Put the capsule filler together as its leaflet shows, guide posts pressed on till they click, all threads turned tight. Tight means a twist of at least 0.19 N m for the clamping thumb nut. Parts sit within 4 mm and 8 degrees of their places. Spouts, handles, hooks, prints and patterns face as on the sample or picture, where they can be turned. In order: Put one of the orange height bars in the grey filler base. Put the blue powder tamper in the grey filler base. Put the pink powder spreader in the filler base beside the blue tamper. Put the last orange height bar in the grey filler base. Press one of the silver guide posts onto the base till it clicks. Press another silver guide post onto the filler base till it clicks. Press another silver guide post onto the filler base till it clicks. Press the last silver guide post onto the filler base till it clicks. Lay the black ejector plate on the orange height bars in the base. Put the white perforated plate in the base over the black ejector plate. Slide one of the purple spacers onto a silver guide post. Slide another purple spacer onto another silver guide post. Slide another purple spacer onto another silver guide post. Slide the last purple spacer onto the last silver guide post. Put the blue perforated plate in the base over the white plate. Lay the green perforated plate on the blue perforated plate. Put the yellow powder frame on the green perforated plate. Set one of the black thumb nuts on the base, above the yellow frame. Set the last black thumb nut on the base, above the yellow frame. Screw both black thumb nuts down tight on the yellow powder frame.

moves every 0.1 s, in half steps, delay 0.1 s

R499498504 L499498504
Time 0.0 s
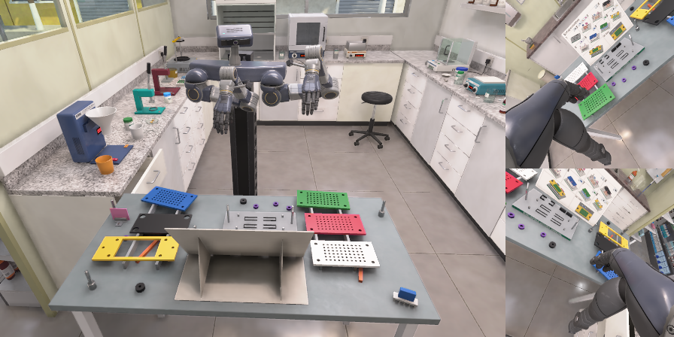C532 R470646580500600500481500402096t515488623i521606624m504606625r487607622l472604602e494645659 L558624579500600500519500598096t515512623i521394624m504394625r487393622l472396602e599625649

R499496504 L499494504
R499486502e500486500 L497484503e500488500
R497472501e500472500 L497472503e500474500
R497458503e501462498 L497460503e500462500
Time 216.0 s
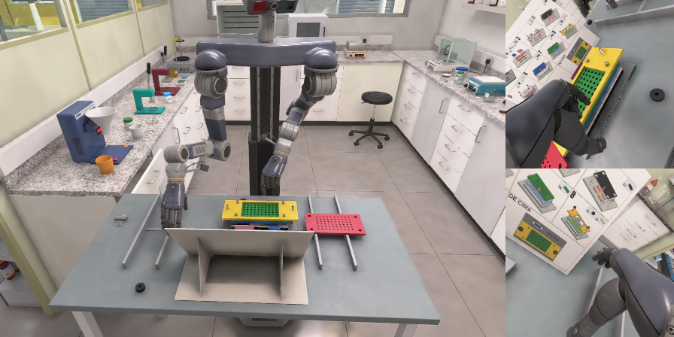C532 R429685460501600500496500400096t515479618i521614619m504615621r487615617l472612597e457662550 L510683511501600500560499580041t515492624i515416625m506456574r490460566l478461559e552636603

R427520433500500500500 L415516541500510500500t500496500i500505500
R436522425e437486439 L420526539499510502500t500496500i500505500
R449526419e439480439 L434550533499510502500t500496500i500505500
R457530414 L454568526500508500500t500497500i500504500e517524483
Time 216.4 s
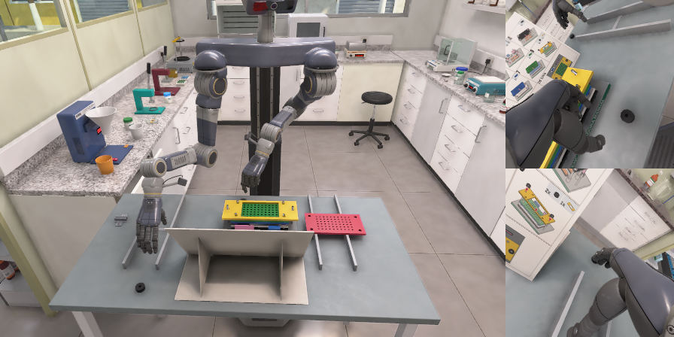C532 R414691443501600501496501400096t515479618i521614619m504615621r487615617l472612597e443659536 L492690519501600500566499575033t515487624i515421626m506456574r490460566l478461559e549634604

R465532408499500502500 L478564513t500497500e523530479
R472534409 L496548505t500500499
R475532412 L501526503t500493499i500508499m500500499r500500499l501500499
R478530420 Lt500498500i500501500m500500499r500500501l501500500
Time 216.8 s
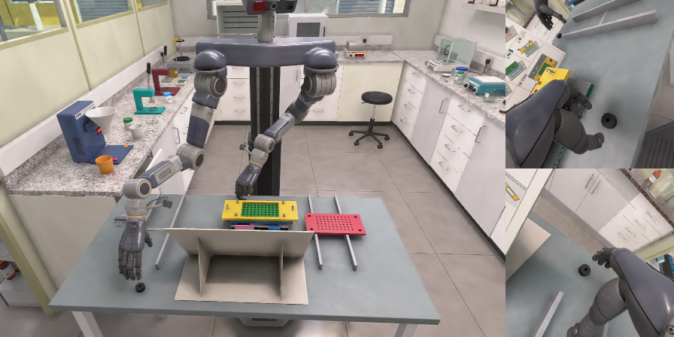C532 R406698423501600501496501400096t515479618i521614619m504615621r487615617l472612597e434651520 L489701520501600500567499574028t515484624i515425625m506456574r490460566l478461559e552638601

R482522438 Lt500494500i500505499r500500499
R488516457499500502500 Lt500501500i500496500m500500501r500500501l500500501
R498508478 Lt500501500
hold
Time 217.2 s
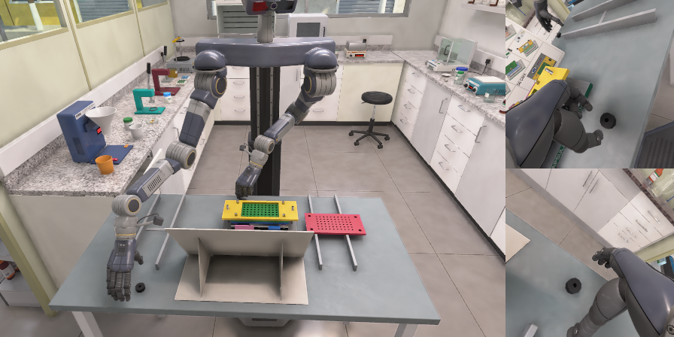C532 R403702413501600501496502400096t515479618i521614619m504615621r487615617l472612597e430643509 L489701520501600500567499574026t515481624i515425625m506456574r490460566l479461560e552638601

hold
hold
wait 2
R504498501
R506498502 L504500500
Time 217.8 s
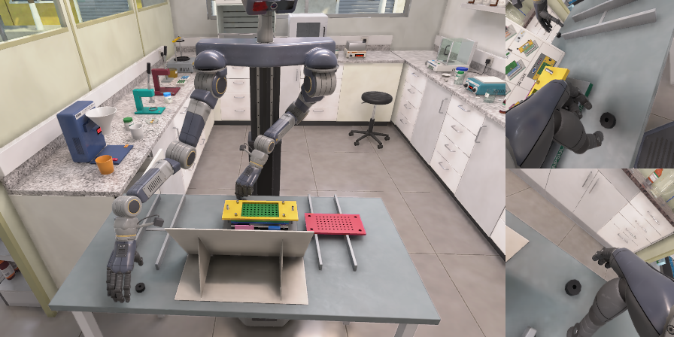C532 R403702413500600501496501400096t515479618i521614619m504615621r487615617l472612597e431643510 L489701520501600500567499574027t515482624i515424625m506456575r490460566l479461560e552638601

hold
hold
hold
L494510511499500502500
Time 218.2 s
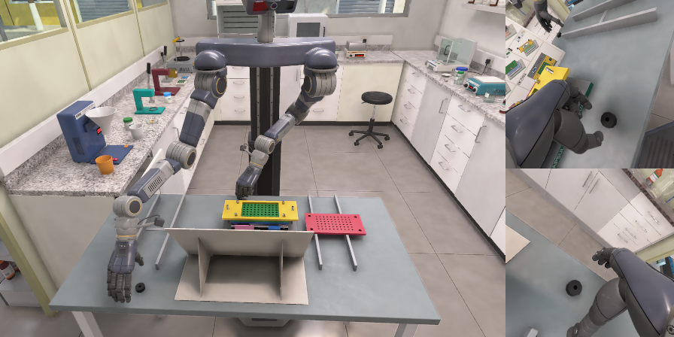C532 R403702413500600501496501400096t515479618i521614619m504615621r487615617l472612597e431643510 L489701520501600500567499574027t515482624i515424625m506456575r490460566l479461560e552638601

L489520519
L491526518
L496526511
L498526506
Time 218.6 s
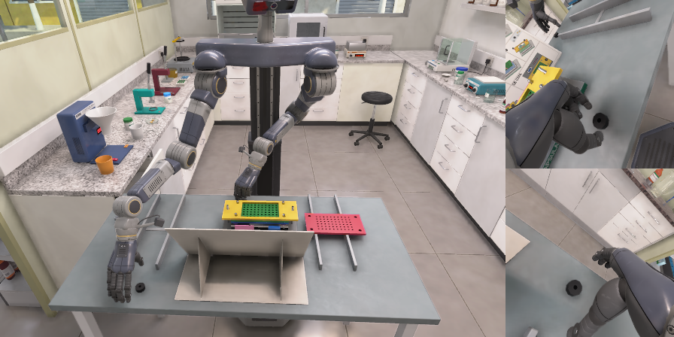C532 R403702413500600501496501400096t515479618i521614619m504615621r487615617l472612597e431643510 L487705523500600500567500574027t515482624i515424625m506456575r490460566l479461560e552637602

L501522503
L504512501
hold
hold
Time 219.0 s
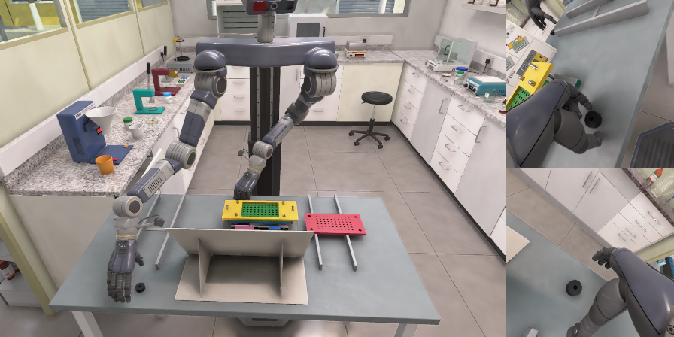C532 R403702413500600501496501400096t515479618i521614619m504615621r487615617l472612597e431643510 L487709523500600500567500574027t515482624i515424625m506456575r490460566l479461560e552638601

Lt500496500i500503500
Li500504500
L501500503502500501500t500496500i500504500
Lt500496500i500504500
L502498501i500504500
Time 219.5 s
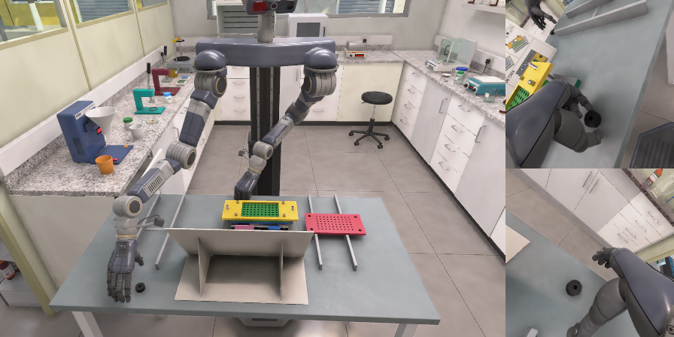C532 R403702413500600501496501400096t515479618i521614619m504615621r487615617l472612597e431643510 L487709523500600501567500574021t515478624i515428625m506456575r490460566l479461560e552638601

L502498501t500497500
Lt500497500i500504500
Lt500497500
Lt500497500i500504500
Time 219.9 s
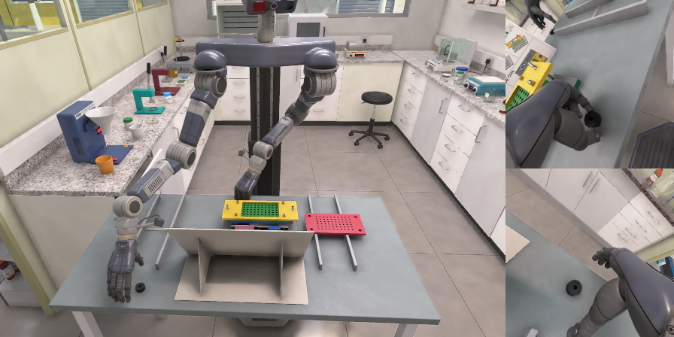C532 R403702413500600501496501400096t515479618i521614619m504615621r487615617l472612597e431643510 L487709523500600501567499574016t515475624i516432625m506456575r490460566l479461560e552639601

Lt500497500i500504500
Li500503499m500500499r500500499
Lt500493498i500506498m500500497r500500497l500500498
Lt501489497i501510497l501500497
